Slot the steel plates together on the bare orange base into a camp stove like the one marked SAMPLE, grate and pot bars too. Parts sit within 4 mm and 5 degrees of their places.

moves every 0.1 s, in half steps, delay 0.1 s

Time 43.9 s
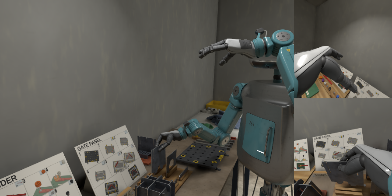C510 R517616564445559441425498566000t515541623i521552625m502553625e607623619 L560506485436549559576530558096t515512623i521394624m504394625e621549428

R491390530500534500500e437480444
R489392540500536500500t504529485i498480490m503488493e434472448
R484398548500536500500e434464457
R479406559500536500500e434458467
R475420569500536500500e438458483
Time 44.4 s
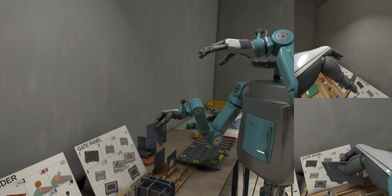C510 R513589574430559460449498586000t515541623i521552625m506553625e590615607 L560506485436549559576530558096t515512623i521394624m504394625e621549428

R474432581501536502500e446458497
R469448590501534502500e457464512
R467464597500534500500e473474507
R466486599500536500500e487488501
R466510599500536500500
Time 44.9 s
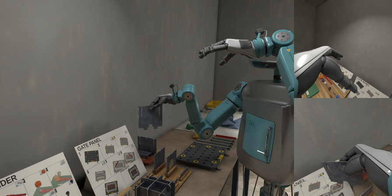C510 R505575598421559484479498598000t515541623i521552625m506553625e581607607 L560506486436549559576530558096t515512623i521394624m504394625e621549428

R465530596501534502500
R468548592501534502500
R472564582501536502500
R476578571502536499500e513512516
R478588560502534499500e511510511
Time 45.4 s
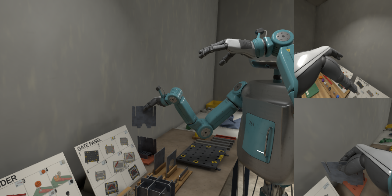C510 R496587623420559510511498599000t515541623i521552625m506553625e583609612 L560506486436549559576530558096t515512623i521394624m504394625e621549428

R479596553500534500500e509508501
R483600542501536502500e504504489
R488604533501536502500
R491606524500534500500e488492483
R492602517500532500500e479482481
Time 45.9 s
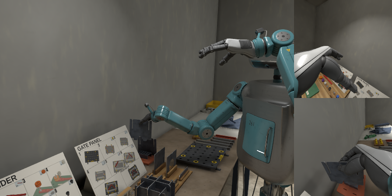C510 R492613636427559535541498591000t515541623i521552625m506553625e583609610 L560506485436549559576530558096t515512623i521394624m504394625e621549429

R494590511500526500500
R497574503498516501500
R501550502498510501500
R501526502t505529485i498481490m499487492
R500510500
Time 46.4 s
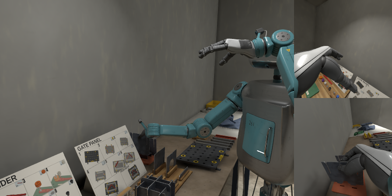C510 R491633639434558547557498582000t515541623i521552625m506553625e579606605 L560506485436549559576530558096t515512623i521394624m504394625e621549429

R501508497
R501508497
R500508500
R500506500
R500506500
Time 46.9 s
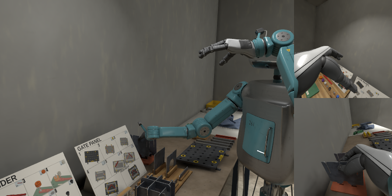C510 R491636638434559547557498582000t516540623i522552625m506553625e579605605 L560506485436549559576530558096t515512623i521394624m504394625e621549429

R502506499
R502508499500502500500
R500508500
R500506500
R500504500
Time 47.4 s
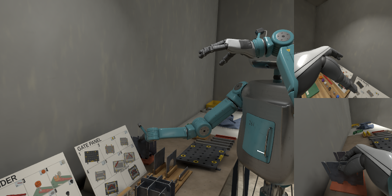C510 R491638639434559547557498582000t516540623i522552625m506553625e578605605 L560506485436549559576530558096t515512623i521394624m504394625e621549429

hold
hold
hold
hold
hold
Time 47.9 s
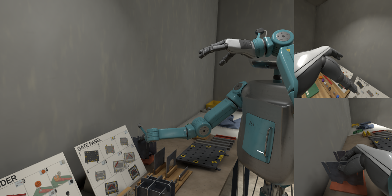C510 R491639639434559547557498582000t516540623i522552625m506553625e578605604 L560506485436549559576530558096t515512623i521394624m504394625e621549429

Rt504525488i498485492m499489493
Rt504521491i498487494m499490494
Rt503519492i500488495m499491495
Rt504517493i501488495m499493496
Rt503516494i499490496m500494497
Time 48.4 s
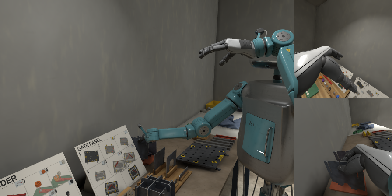C510 R491639639434559547557498582000t516540624i521552625m505552624e578605605 L560506485436549559576530558096t515512623i521394624m504394625e621549429

Rt503515494i499491496m500494497
hold
Rt502514495
Ri500492496m501495497
hold
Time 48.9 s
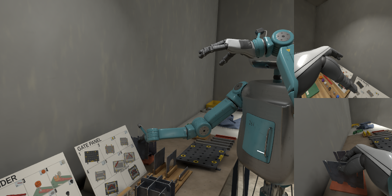C510 R491639639434559547557498582000t515539624i521552625m504552624e578605605 L560506485436549559576530558096t515512623i521394624m504394625e621549429

R503500501502496499500i499493497
R503500503504492500500t502514495
R504502505505490502500m500494497
R504502505505488502500t502513495
R504502505505488502500
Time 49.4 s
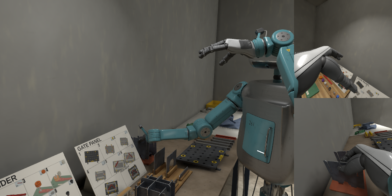C510 R491639639431557545553496585000t515540624i521553625m505552624e582609607 L560506486436549559576530558096t515512623i521394624m504394625e621549429

R504502505504490500500
R504506505503492501500
R501510502
R500510500
R502508499
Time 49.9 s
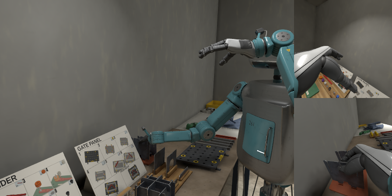C510 R491641640428555542547494588000t515540624i521553625m505552624e585611609 L560506486436549559576530558096t515512623i521394624m504394625e621549429

R502508499
hold
hold
R502500499
R502496499
R500492500
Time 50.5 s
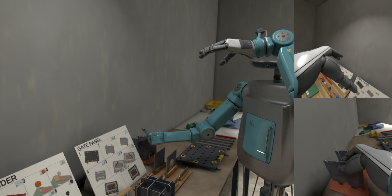C510 R492641640428555542547494588000t516540624i521553625m505552624e585611609 L560506485436549559576530558096t515512623i521394624m504394625e621549428

R500490500
hold
hold
R500498500
hold
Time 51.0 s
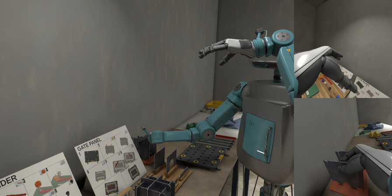C510 R492640640428555542547494588000t516540624i521553625m505552624e585611609 L560506485436549559576530558096t515512623i521394624m504394625e621549429

hold
hold
R499498498499498498500
R498498496
R499502498499498498500
